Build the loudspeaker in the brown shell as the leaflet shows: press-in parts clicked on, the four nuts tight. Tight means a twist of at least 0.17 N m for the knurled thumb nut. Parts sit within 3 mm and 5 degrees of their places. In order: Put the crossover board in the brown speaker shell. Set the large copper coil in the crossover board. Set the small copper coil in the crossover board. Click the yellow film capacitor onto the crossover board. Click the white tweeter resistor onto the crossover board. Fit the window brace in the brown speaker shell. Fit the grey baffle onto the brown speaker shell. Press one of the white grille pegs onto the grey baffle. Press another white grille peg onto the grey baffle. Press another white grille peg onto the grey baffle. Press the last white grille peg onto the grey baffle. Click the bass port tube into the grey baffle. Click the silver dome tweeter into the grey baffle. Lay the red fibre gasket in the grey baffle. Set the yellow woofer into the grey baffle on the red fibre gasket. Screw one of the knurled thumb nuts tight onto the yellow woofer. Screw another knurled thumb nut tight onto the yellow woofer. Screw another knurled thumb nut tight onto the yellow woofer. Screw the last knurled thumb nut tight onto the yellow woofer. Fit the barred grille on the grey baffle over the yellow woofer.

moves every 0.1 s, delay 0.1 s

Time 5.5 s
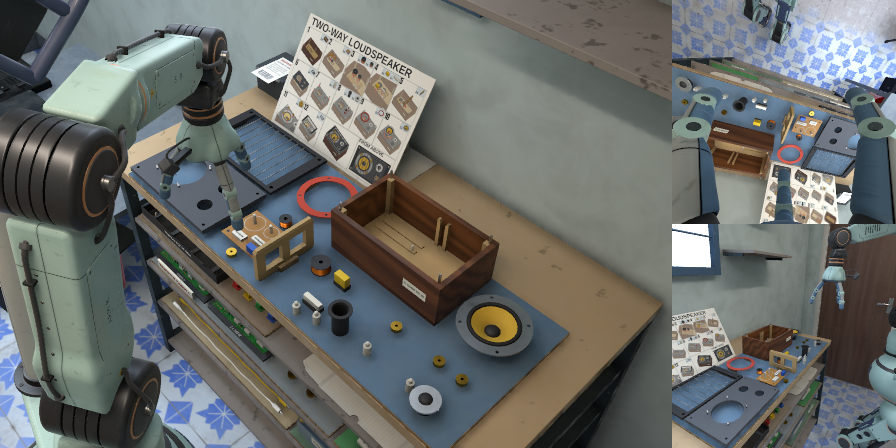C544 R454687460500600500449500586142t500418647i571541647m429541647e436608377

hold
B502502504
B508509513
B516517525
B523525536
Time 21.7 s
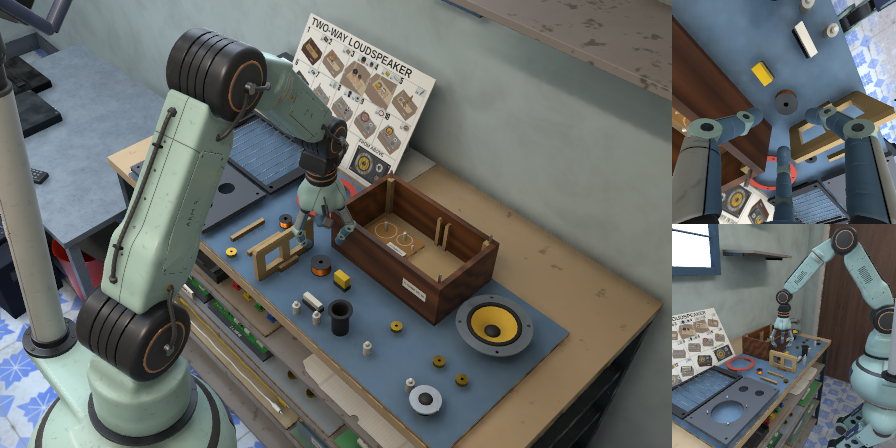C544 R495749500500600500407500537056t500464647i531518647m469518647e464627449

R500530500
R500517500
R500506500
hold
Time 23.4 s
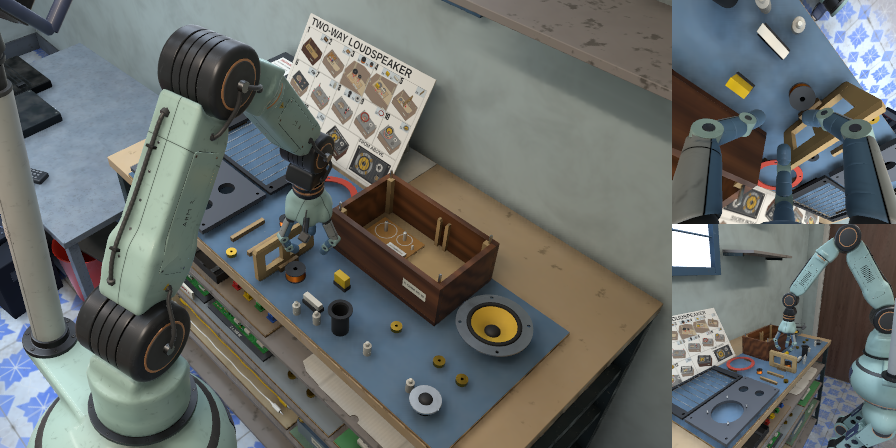C544 R487753497499600508419495559048t500467646i528516646m473515646e461624446

R484524493505515503500i502501501m497502501
R494527497502506501500
R499521499
R499510499
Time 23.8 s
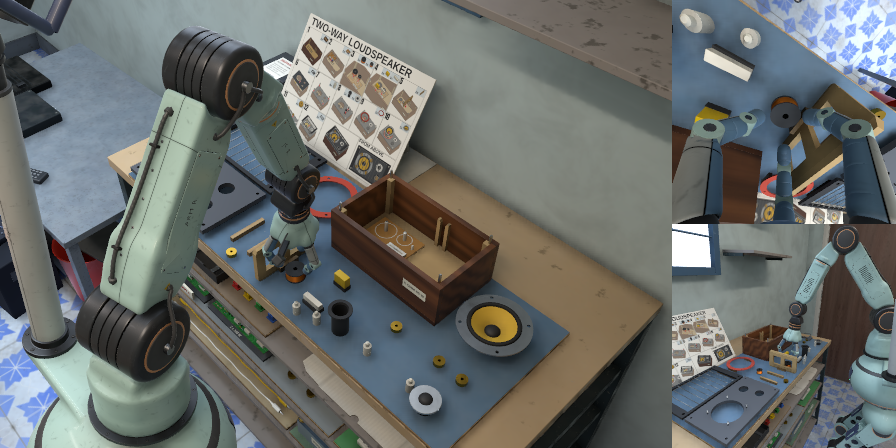C544 R482763494498599514432488572050t500467647i529516646m471517647e462625448

R500503499
R500501500
hold
hold
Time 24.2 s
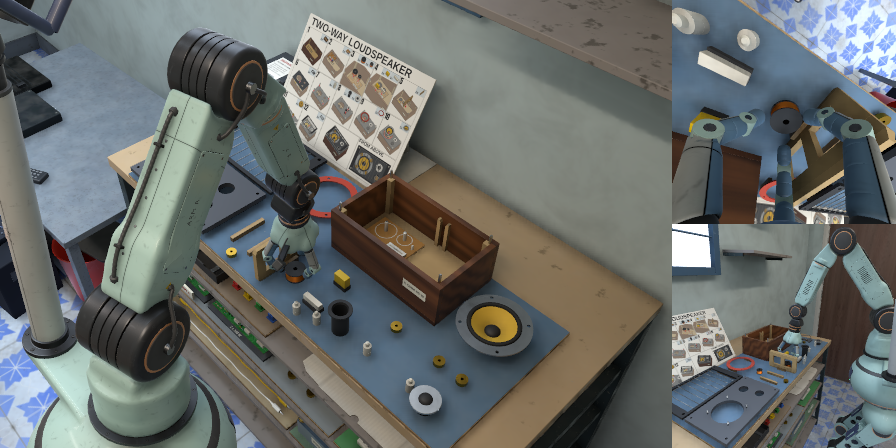C544 R482765494498599514432488572050t500467647i529516647m471517647e463627450

hold
R499506501500500501500
R499511502
R500514503499500501500
R500513502
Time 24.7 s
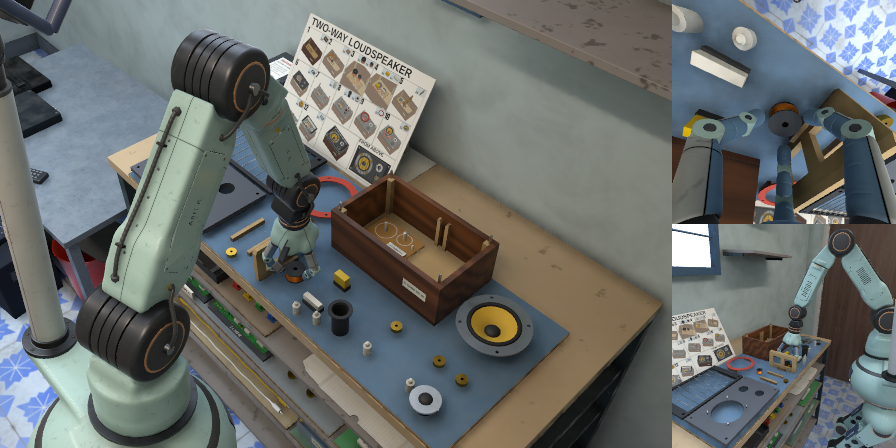C544 R481767495497599514432488572051t500467647i529516647m471517647e464628452

R500509501
R500505501
hold
hold
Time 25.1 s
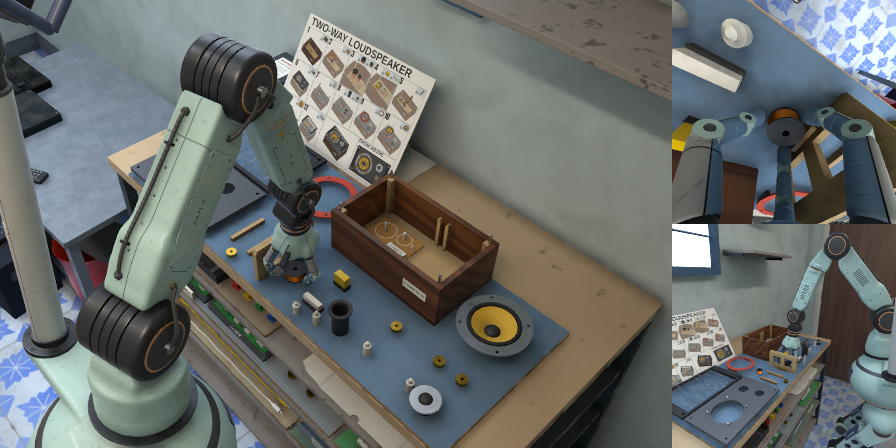C544 R481771495496599513432488572051t500467647i529516647m471517647e466631455

Rt500505500i496498500m504497500
hold
Rt500506500i496498500m504497500
Rt500505500i496498500m505498500
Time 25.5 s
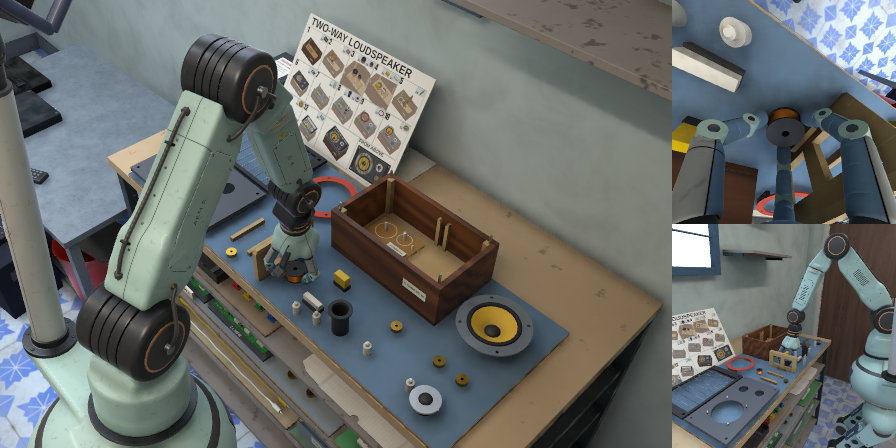C544 R481771496496599513432488572043t500471647i526515647m474515647e466631455

Rt500505500i496498500m505498500
Rt500505500i499500500m501500500
Rt500507497i491495496m509495496
Rt500513494i482489491m518489491
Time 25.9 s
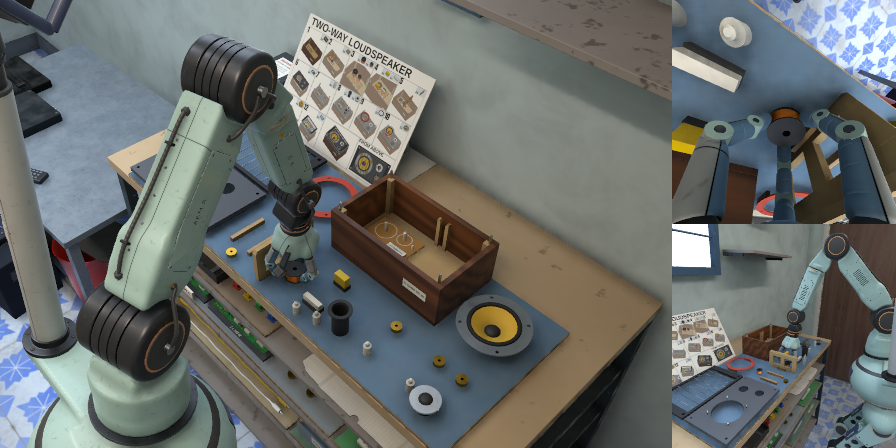C544 R481771496496599513432488572038t500476647i524514647m476514647e466631455

Rt500518491i475485486m525485486
Rt500512495i483490492m515492493
Rt500511495m514494494
Ri484490493
Rm515494494
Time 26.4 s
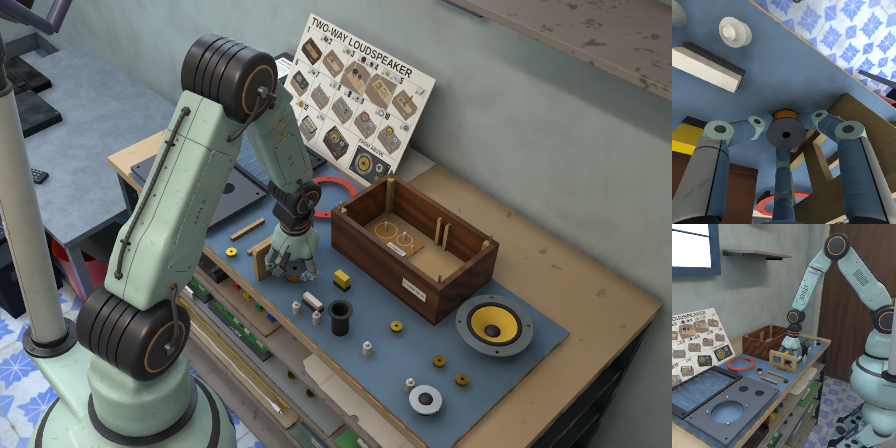C544 R481771496496599513432488572032t500477646i522513646m479511645e466631455

R500497500
R499485500
R499470500
R500456500
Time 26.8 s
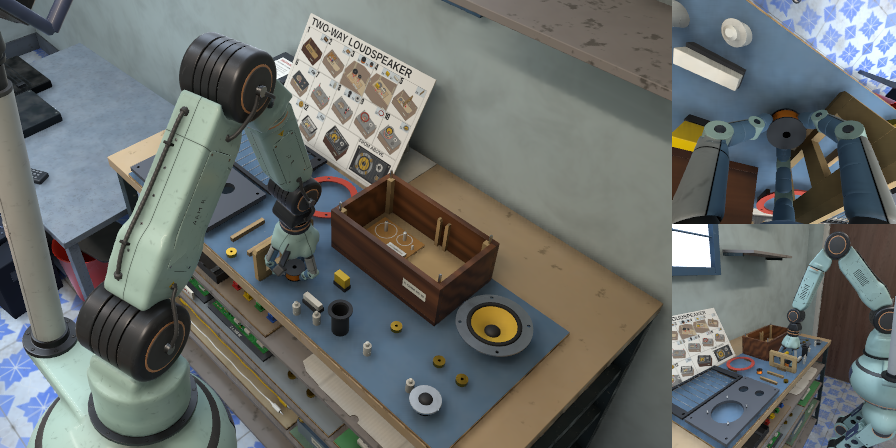C544 R481769496496599513432488572032t500477646i522513646m479511646e465630453

R501447501t500513494i481488491m517493492
R505447503500501500500t500515493i479487489m519491491
R511452507t500517492i477485487m522490489
R522461514500501499500
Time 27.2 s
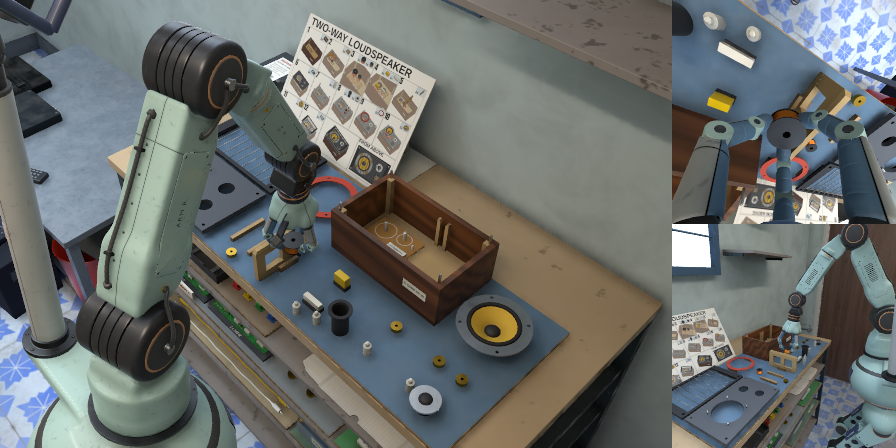C544 R482748496497599513432488573032t500478646i522513646m479511645e457619440

R532473520499501499500
R540485526499502499500m521491489
R546493529499503498500
R548496530500503497500
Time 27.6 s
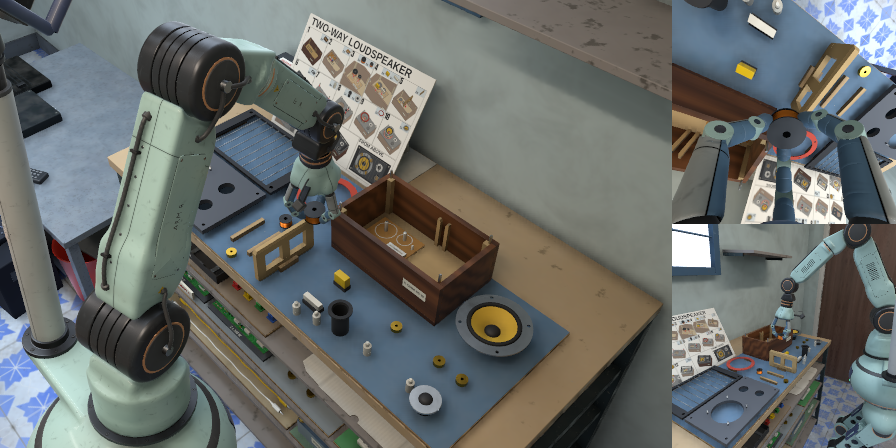C544 R494735504498599512434490574031t500478646i523512646m480511645e459619440

R548497529500502497500
R547498529500502498500
R546500529500502498500
R539509524500502497500
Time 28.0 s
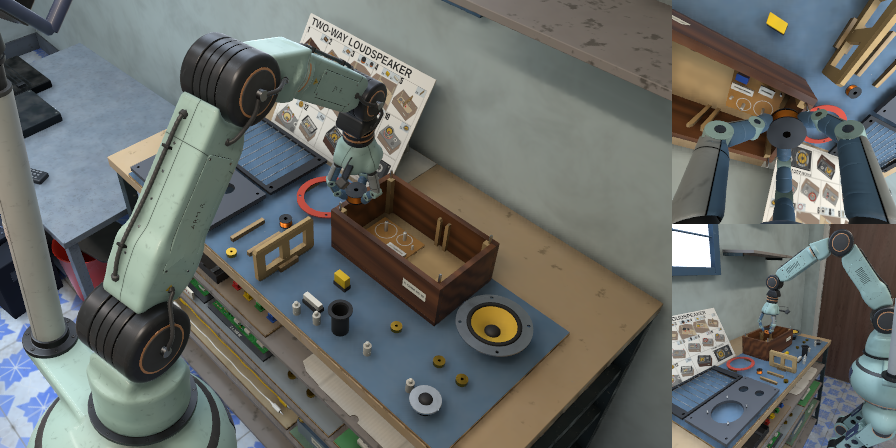C544 R515734516502599511436492577031t500478646i523512646m480511645e469629450

R530519519500502497500
R518531511
R508539505
R502542502
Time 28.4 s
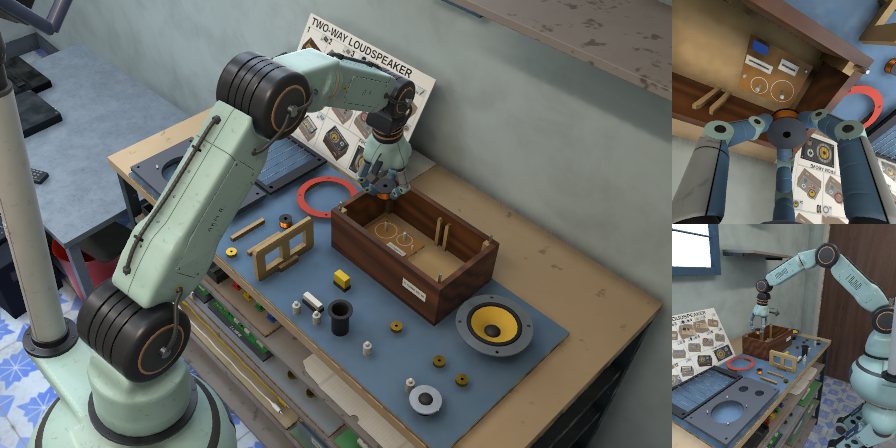C544 R529741525505599510438495578031t500478646i523512646m480511645e477641458

R500538500
R499525499
R499510500
R499502500
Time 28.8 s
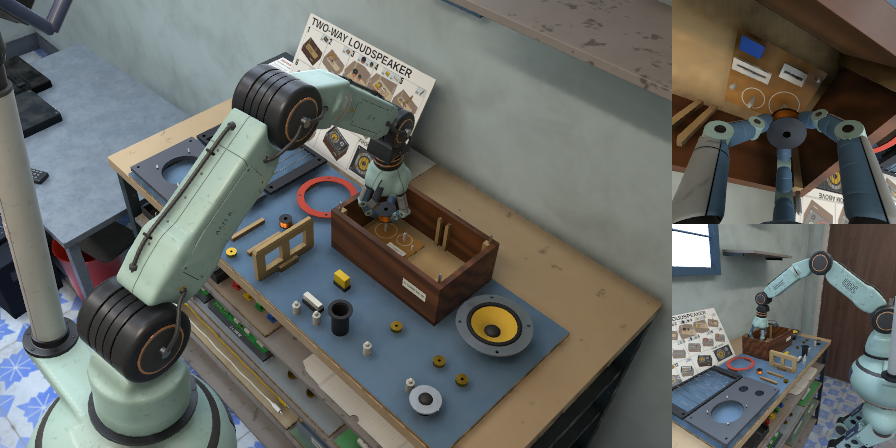C544 R530757525505599511438495578031t500478646i523512646m480511645e481648462

R500501500
hold
hold
hold
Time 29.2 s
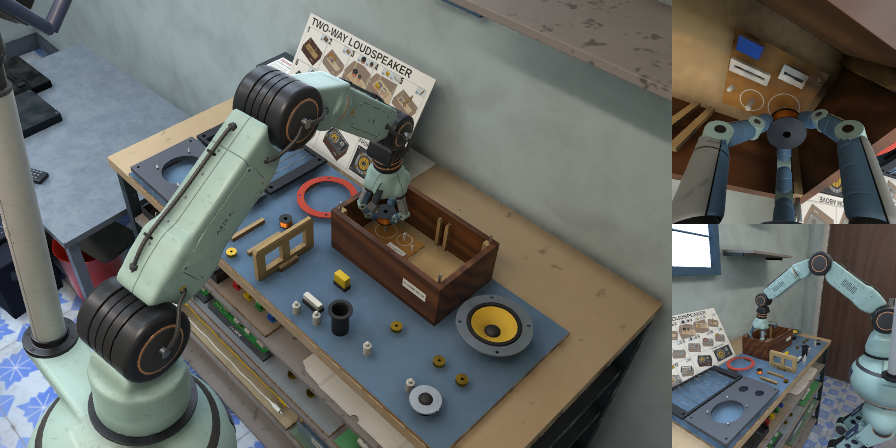C544 R530758525505599511438495578031t500478646i523512646m480511645e481649462

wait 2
R501500499498500501500
R502502499496500502500
R502509500497500502500
R501515500
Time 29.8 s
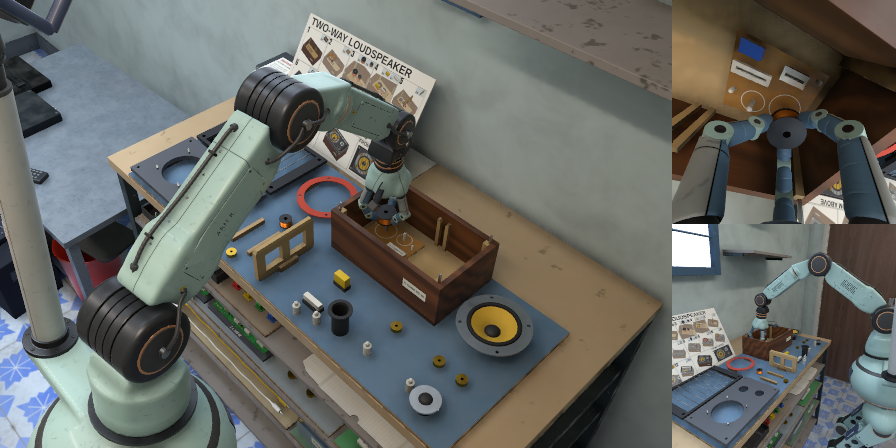C544 R530758525504600508438496578031t500478646i523512646m480511645e481650463

R500517500t501517492i476486486m520491490
R500516500
R500511500
R500505500
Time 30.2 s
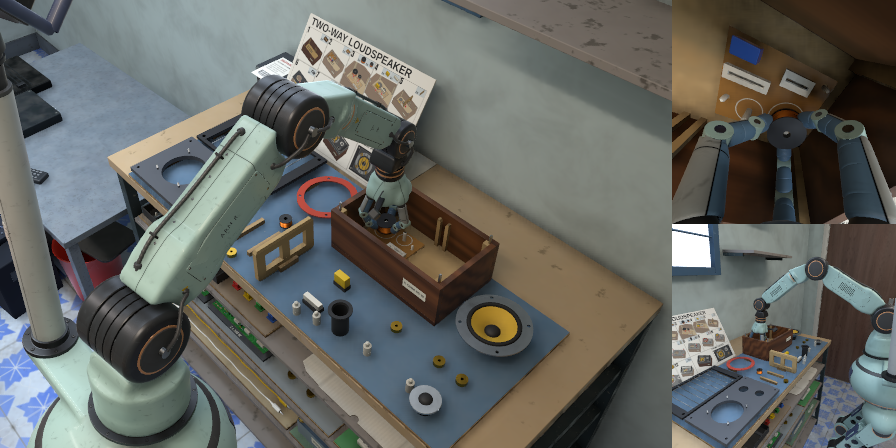C544 R530765525503600507438496578031t500478646i523512646m480511645e483655465

R499502499t501517492i477487487
hold
R500500500t501516492i476486487
hold
